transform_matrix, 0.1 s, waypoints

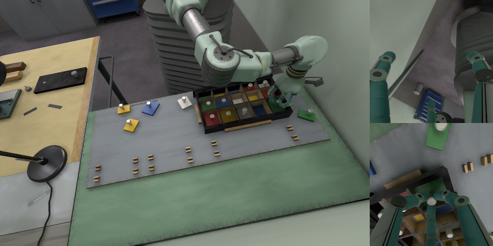R 502 -346 76, 0 -2 -100, -38 -92 2, 14, tips 0 -14 146, 13 7 147, -14 8 146. L 264 158 353, -12 39 -91, 4 -92 -39, 142, tips 0 82 147, 71 -41 147, -71 -41 147. Base. Camera 347 -878 679, -26 45 -85, 93 34 -11
right matrix: 0.924 -0.381 0.002 0.502 -0.381 -0.924 -0.023 -0.346 0.011 0.021 -1.000 0.076; gripper: 0.014; thumb: 0.000 -0.014 0.146; index: 0.013 0.007 0.147; middle: -0.014 0.008 0.146
left matrix: 0.992 0.044 -0.115 0.264 0.086 -0.918 0.387 0.158 -0.089 -0.394 -0.915 0.353; gripper: 0.142; thumb: 0.000 0.082 0.147; index: 0.071 -0.041 0.147; middle: -0.071 -0.041 0.147
base: 0.000 0.000 0.000

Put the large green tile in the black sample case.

right matrix: 0.925 -0.381 0.003 0.502 -0.381 -0.924 -0.023 -0.345 0.012 0.020 -1.000 0.065; gripper: 0.000; thumb: 0.000 -0.003 0.140; index: -0.004 -0.002 0.137; middle: 0.002 -0.001 0.137
left matrix: 0.993 0.039 -0.115 0.264 0.081 -0.917 0.391 0.158 -0.091 -0.398 -0.913 0.353
